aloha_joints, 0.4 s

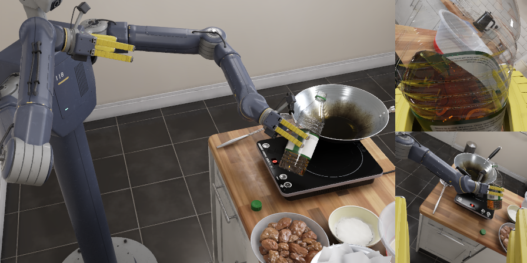R joints 104 40 -39 141 -121 99 17, 380 -67 1442, 58 70 -42, 81 -55 21, 110. L joints 83 31 -99 79 -4 -33 -21, 893 118 1096, 92 -36 -15, -14 -67 73, 72. Camera 1099 -1087 2097, -35 71 -62, 91 41 -5
[1.444, 0.533, -1.736, 1.381, -0.062, -0.568, -0.362, 0.66, 1.810, 0.700, -0.681, 2.468, -2.120, 1.722, 0.289, 1.00]

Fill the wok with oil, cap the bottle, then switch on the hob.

[1.377, 0.419, -1.614, 1.155, -0.056, -0.586, -0.204, 0.57, 1.811, 0.700, -0.679, 2.469, -2.119, 1.722, 0.290, 1.00]
